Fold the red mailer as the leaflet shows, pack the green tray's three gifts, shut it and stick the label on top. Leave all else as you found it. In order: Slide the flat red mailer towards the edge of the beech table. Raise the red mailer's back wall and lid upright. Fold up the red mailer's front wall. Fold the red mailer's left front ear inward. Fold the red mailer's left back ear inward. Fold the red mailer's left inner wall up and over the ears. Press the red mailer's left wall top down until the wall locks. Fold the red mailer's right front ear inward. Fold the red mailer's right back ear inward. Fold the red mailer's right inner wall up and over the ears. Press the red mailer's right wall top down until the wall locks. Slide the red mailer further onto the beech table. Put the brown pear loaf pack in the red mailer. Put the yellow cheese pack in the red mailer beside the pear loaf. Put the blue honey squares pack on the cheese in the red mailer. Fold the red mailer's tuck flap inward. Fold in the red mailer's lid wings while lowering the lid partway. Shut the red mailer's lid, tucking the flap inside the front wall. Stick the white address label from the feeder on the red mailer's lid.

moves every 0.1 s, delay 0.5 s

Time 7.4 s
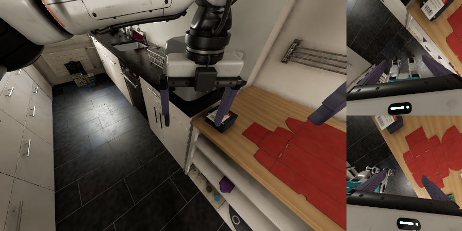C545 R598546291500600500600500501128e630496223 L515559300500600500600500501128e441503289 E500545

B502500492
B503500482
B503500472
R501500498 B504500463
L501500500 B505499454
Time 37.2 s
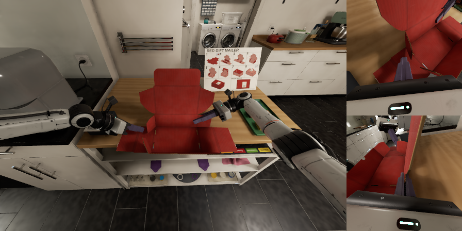C545 R528613352412545488500526597002e585569286 L461614335548575546580484442000e373538257 E500545

L489500481519500506500e495510472
L490500481518500506500e498510476
L491501480518499507500
L490504480521499508500
L491508481523499509500
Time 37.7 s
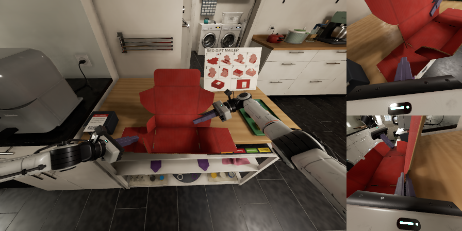C545 R528614352412545488500526597002e585569286 L456616324543559569580512441000e368549238 E500545

L491512481524498509500
L489522483528497511500
L489531484530496512500
L495522488520497508500
L500506498508499503500
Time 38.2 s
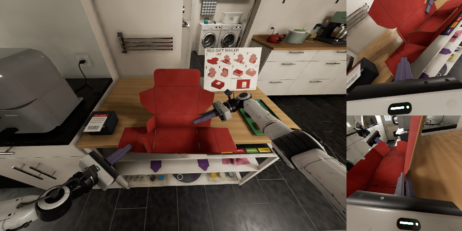C545 R528614352412545488500526597002e585569287 L450617313535535587576543452000e368556229 E500545

L503500522
L505500541
L504500533
L501498512
L499487501499497500500
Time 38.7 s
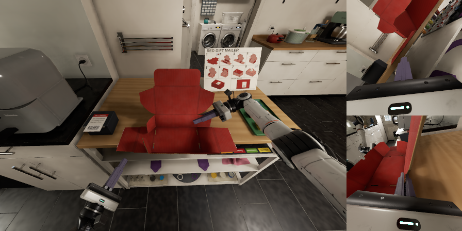C545 R528614352412545488500526597002e585569286 L445628305527500596568570481000e376575227 E500545

L499477501499493500500
L499482501
L499493500500498500500
hold
hold
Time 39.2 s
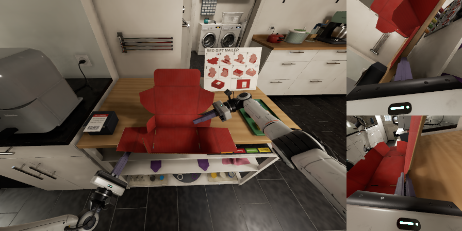C545 R528614352412545488500526597002e585569286 L447627317526500597568571482000e378577231 E500545

L503490502501497500500e501501504
L505481505501494500500
L507478515500493500500
L510477524500492500500
L515476523500492500500
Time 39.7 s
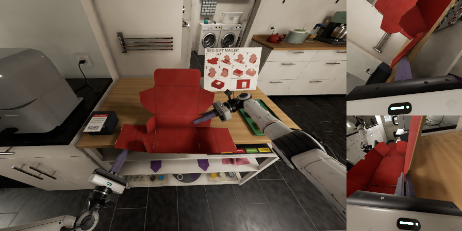C545 R528614352411545488500526597002e585569286 L446621318520501598569571485000e377576230 E500545

L521476517500493500500
L528473509500494500500
L534472503500495500500e528523517
L537471503
L534472504
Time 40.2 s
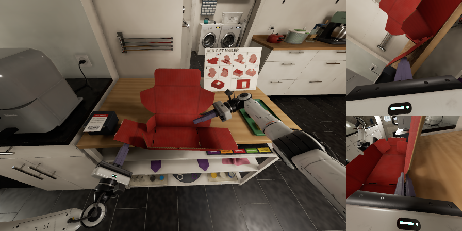C545 R529613352411544489501526597002e586569286 L450611325507500600571571495000e382581235 E500545

L520482503
R500501501501501499500 L507494502
R500501499505501499500 L502499508
R500500498510501499500 L501500516
R500500497512500500500 L501501520
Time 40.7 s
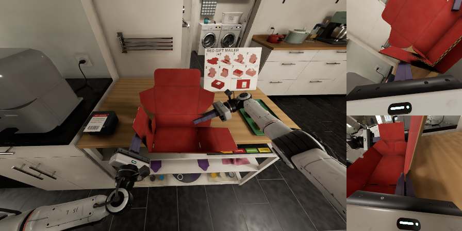C545 R528614351411544487499526597002e585568287 L467596329499501600571571500000e396592244 E500545

R500500496512500500500 L502501520
R500500496512500500500 L501501520e504497512
R499500496511499500500e514507487 L504500519
R499500497506499500500 L514497512
L526495505
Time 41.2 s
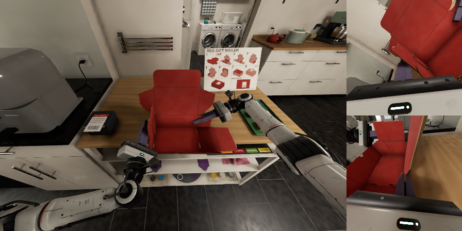C545 R528613351412546493500516599002e591574281 L471593334499500600571571500000e399593247 E500545

L532499501
L531506500
L528514499500499499500
L522519499499499497500e523508502
L512517499496499492500
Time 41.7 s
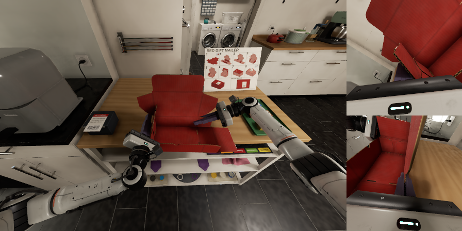C545 R529613350411546501501499600002e598578275 L475592343500501600571571500000e405594253 E500545

R498500500500500500500 L504512500493499487500
L501510501491499484500
L499508501492499484540
L493502501494499489540
L486497501496499494540
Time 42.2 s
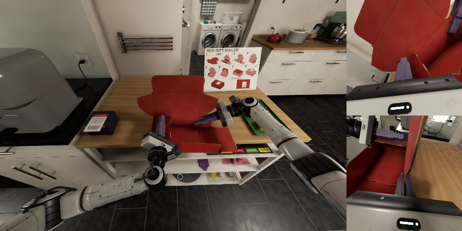C545 R529613350412547501500499600002e597578275 L489597343499502600573568500000e418599255 E500545

L482495502498499495540
L482497502497498495540
L489505500494497491540e494499498
L497515499492496486537e502503496
L500519498491496484500e506505493
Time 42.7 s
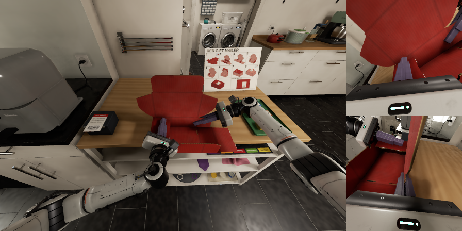C545 R528613349412547501500499600002e597578275 L487600344500515599588548493000e416600252 E500545

L498520498491495484500e506506493
L497520497489495486500e506505494
L496522495487495488500e506504495
L495522494486495489500e505503497
L494521494486495490460e504502498
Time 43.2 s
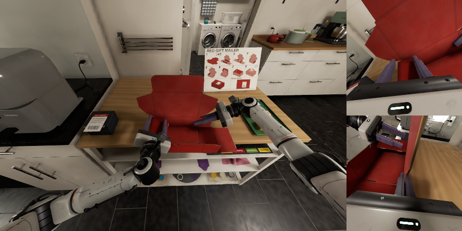C545 R528613350412547501500499600002e597578275 L482602344499524597595529493072e414600250 E500545

L494513496491497495460
L495504499497499499460
L494501500
L494500501500500501460
L494499501500500501460
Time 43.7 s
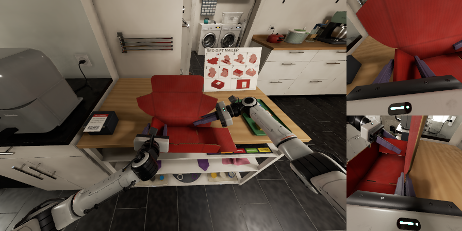C545 R528613350412547501500499600002e597578275 L480613341500545589600503499072e416602247 E500545

L494499501
hold
hold
hold
hold
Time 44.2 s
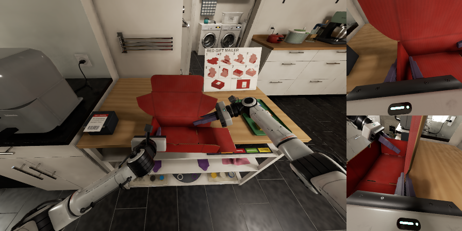C545 R528613350412547501501499600002e597578274 L478615340500551586600500500033e414602247 E500545

hold
hold
L500501501500498500500
hold
hold
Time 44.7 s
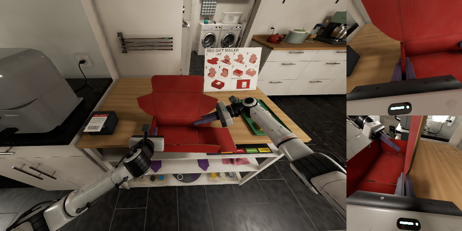C545 R528613350412547501501499600002e598578275 L476615340501550587600500499009e413601246 E500545

R500499499500499500526
R505497499
R526486499
R549474499
R566465501 L489503502
R556469499
R533482500
R510493499499501500472
R496496491496506497500
R492494483493512495500
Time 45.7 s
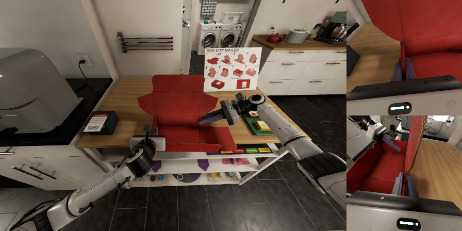C545 R543606350412548501500498600028e604572274 L476615341499550586600500501009e414601246 E500545

R491492478491515494500e531501463
R489490474490517492500
R488490473490517492500
R492493482493511496500
R491497494496505499500
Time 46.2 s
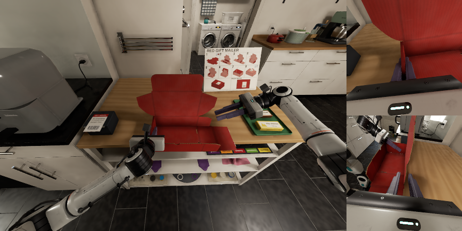C545 R553599347414550505507502600028e613571266 L476615340499550586600500501009e414601246 E500545

R470498501494510496500
R446497501489517492500
R437496500488521491500
R438496500488522491500
R439496499487522491500
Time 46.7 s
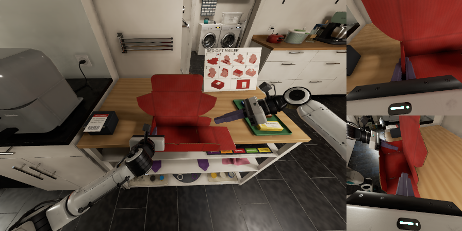C545 R549595336424562519534514593000e624567254 L476615341499550586600500501008e414602247 E500545

R438497501487522490500
R438500505489520491500
R439503508490518492500
R439505509490518493500
R444505508491516493500
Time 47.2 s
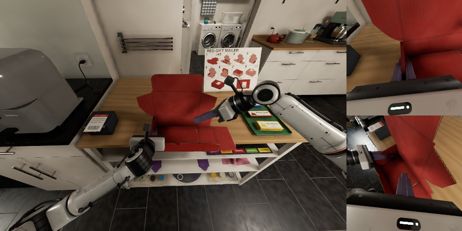C545 R519593335443577528566523572000e608567274 L476615341499550586600500501008e414602246 E500545

R467503504495509496500
R490503501
R498509501
R496514501
R496510500
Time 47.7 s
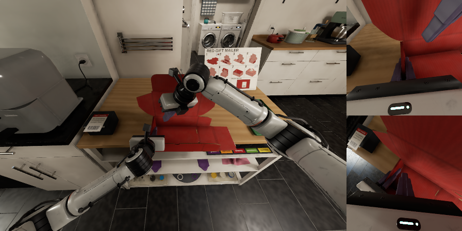C545 R485594338467591527590521539000e567560294 L476615340499550586600500501008e414602246 E500545

hold
R500500500
hold
R500501500 L500501500500500500508
R500502500
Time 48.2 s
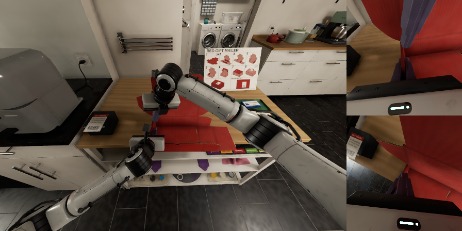C545 R478598339471592526592520533000e563561294 L476615340499550586600500501008e414601246 E500545

R500504500
R500505500
R500506500
R500511501 L500501500500500500508
R500516501
R501521501
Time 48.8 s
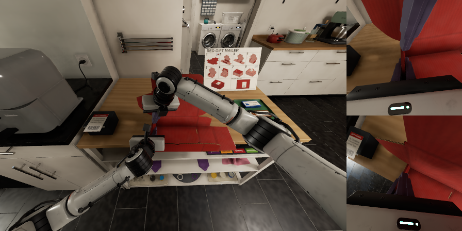C545 R478599339470592526592520533000e563562294 L476615341499550586600500501009e414602246 E500545

R501526501 L500500500500500500508
R501526501
hold
R501524501498501497500
hold
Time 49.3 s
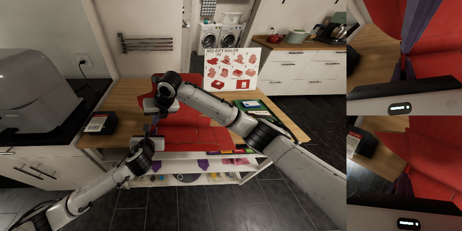C545 R478602339469591527592522534000e564564293 L476615341499550586600500501010e414602247 E500545

hold
R502524501
R502517501 L501500501500500500490
R501497502498499496500
R500481502499498497500e494483507
R499480502
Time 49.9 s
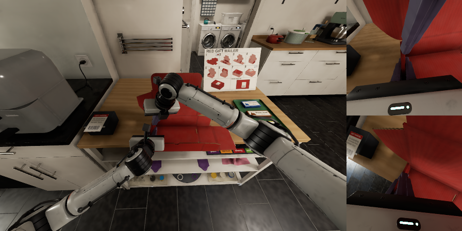C545 R477602340467591527591523534000e564565293 L476615341499550586600500501009e413602247 E500545

R507490496500500501500
R530497486496503507500 L500500500
R550497478492505512500
R559496474491506514500
R558497472491506513500
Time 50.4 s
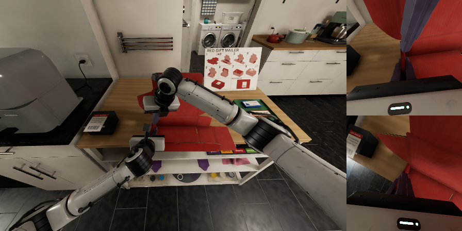C545 R478597339469592525591521535000e564560294 L476615340499550586600500501009e414601246 E500545

R557499470492505512500
R556502469492505512500
R555506467492505512500
R554509465492504511500e558495436
R554510464493504511500
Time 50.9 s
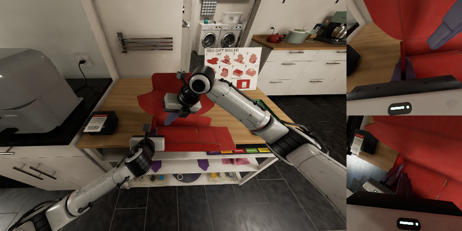C545 R500595330455587518588540525000e592570283 L476615340499550586600500501009e414601246 E500545

R547508468494504510500
R526504482496502505500
R509509496498500502500
R507533502497501503500
R510547501496502505500
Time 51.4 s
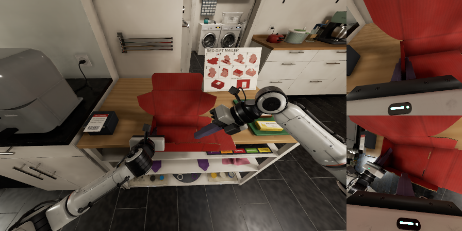C545 R530597312438577512578561510000e625570250 L476615340499550586600500501009e414601246 E500545

R507531500
R503509504
R505500514
R508500524
R504500528
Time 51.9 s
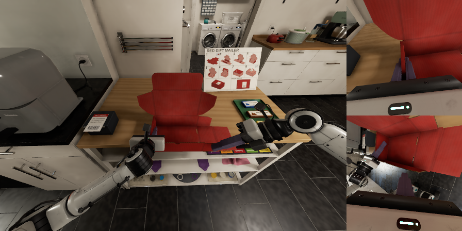C545 R542608306431572509572569502000e630568236 L476615340499550586600500501009e414601246 E500545

R497500528
R490500526
R484500522
R478500516
R474500509
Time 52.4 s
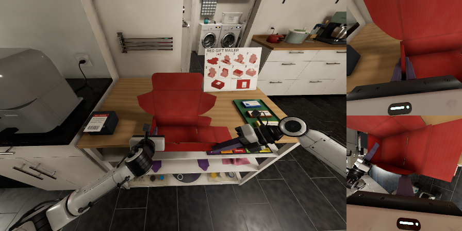C545 R545613313429570508571571501000e626573242 L476615341498550586600500502009e415602247 E500545

R472499501
R475499497
R485499498
R500500500
R517501502
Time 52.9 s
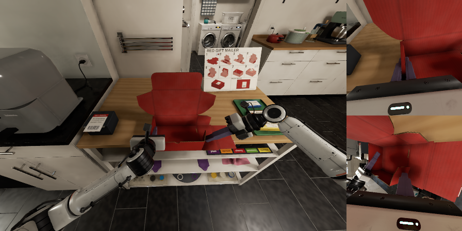C545 R537613324430570508571571501000e617578253 L476615341498550586600500502009e414602246 E500545

R529501501
R532500493
R527500488
R515500492
hold
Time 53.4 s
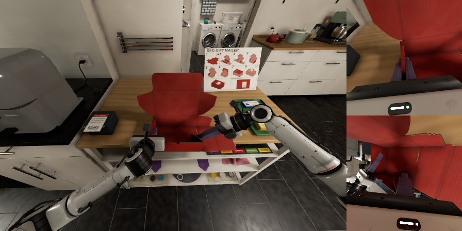C545 R530613324430570509571571501000e616579254 L476615340500550586600500500009e414601246 E500545

R500500500500500500500
hold
hold
hold
R501501503
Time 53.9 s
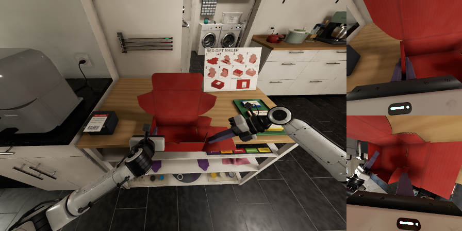C545 R543613321429570509571571501000e622575248 L476615341499550586600500501009e414602246 E500545

R510501517499499501500
R520502533497498502500
R524502540497497503500
R524501540497497503500
R523501538497497502500
R521502535498497501500
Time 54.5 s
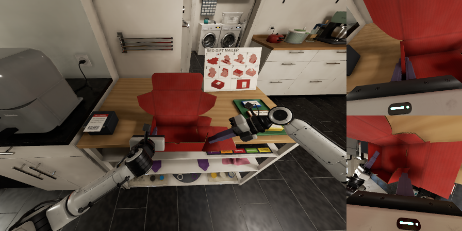C545 R544613323429570509571571501000e621576250 L476615341499550586600500501009e414602246 E500545

R514501523499498501500
R506500510
R501500509
R498500517
R496499522
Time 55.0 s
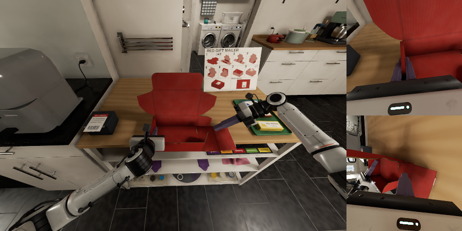C545 R556614344425566500566575501000e608572271 L476615340499550586600500501009e414601246 E500545

R496498523
R496498524
R497499519
hold
R494501501
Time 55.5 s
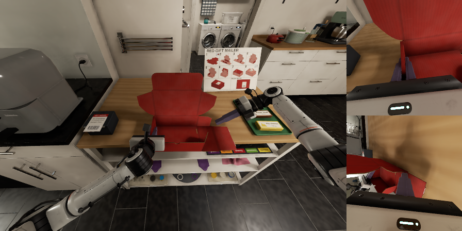C545 R558614353424565499565576501000e601566280 L476615341499550586600500501009e414602246 E500545

R480501497 L500500500
R469500494
R475500494
R490499497
R498500492
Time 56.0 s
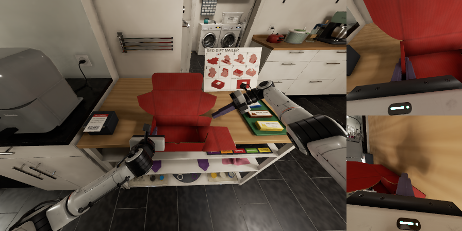C545 R556613361425566499566575501000e591558289 L476615340499550586600500501009e414601246 E500545

R499501481
R498500475e524516476
R496499474e523512476
R491499474
R486499476
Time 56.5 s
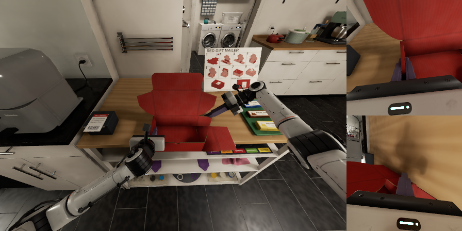C545 R546613359425566499566575501000e595567283 L476615341499550586600500501009e414601246 E500545

R480499482
R475499487
R472500494
R472500501
R479500503
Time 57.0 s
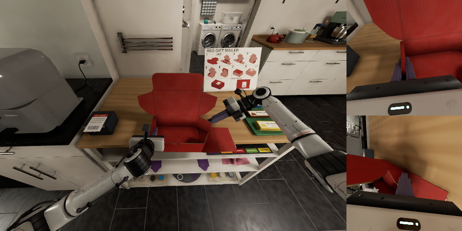C545 R543613345425566500566575501000e606575271 L477615340501550586600500499009e413601246 E500545

hold
R509500499
R525500497
R532500502
R531500511
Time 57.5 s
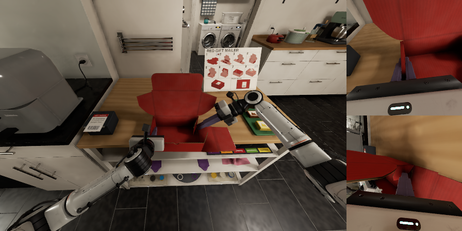C545 R529613341425566499566575501000e602578271 L476615341499550586600500501009e414601246 E500545

R521500511
hold
R501500501
hold
R500500500
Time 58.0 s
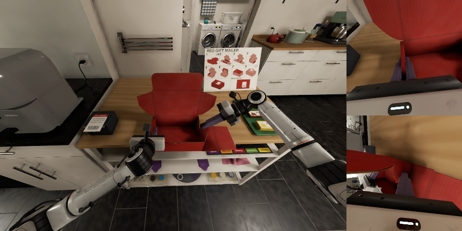C545 R539613342425566499566575501000e605576270 L476615341499550586600500501009e414602246 E500545

R504497497501507493500
R511493494503515485500
R514490491504520480500
R512490491505521477500
R510490493507521475540
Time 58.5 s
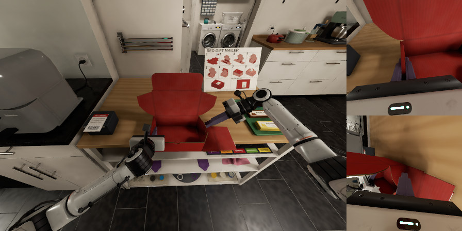C545 R543613344425566499566575501000e605575271 L476615341499550586600500501009e414601246 E500545

R510490495510521475540
R510491496513520475540
R511493495517518476540
R512493494521515478540
R513495491525512480540
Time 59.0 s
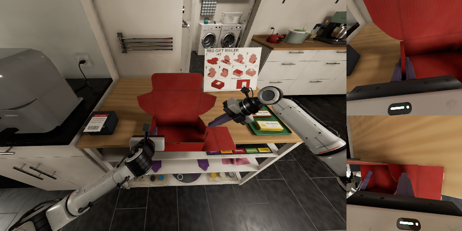C545 R548609341455586525585550482000e617570263 L476615341499550586600500501009e414602246 E500545

R515496488527509482538
R516498485529505485500e508509482
R517500482530500489500e517503473
R516503478529495493500e524499462
R515506474527491495500
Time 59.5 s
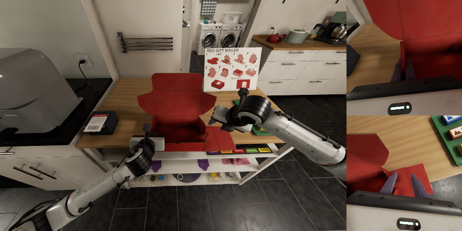C545 R554604337508580560591519462073e614572265 L476615341499550586600500501009e414601246 E500545

R511510468525486499500
R506517461523481503500
R497523459519479507500
R486526462513479509500
R486520474507485507500
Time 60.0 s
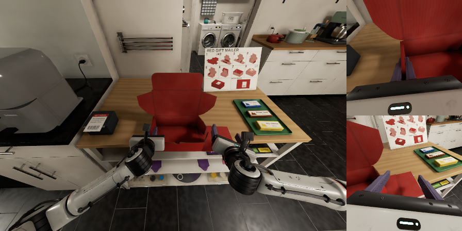C545 R563605326521534592594520471100e623574247 L476615341499550586600500501009e414601246 E500545

R493508489
R497505503500499503500e497504506
R498512512499500506500
R498512527499500506500
R497506543
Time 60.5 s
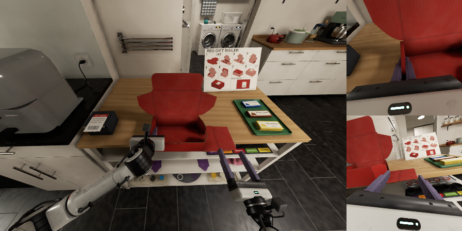C545 R562617306486501599594533513100e630570232 L476615341499550586600500501009e414601246 E500545

R498501539
R499499518
R500494503500500496500
R500486499501500491500
R501480500502501487500
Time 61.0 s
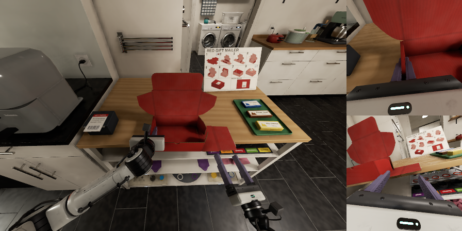C545 R560622313483499599590541516100e627573238 L476615341499550586600500501009e414601246 E500545

R501479501502500486500
R501484513502500490500
R499493531e497499514
R498498543501500498500e492503520
R497499546e491504519
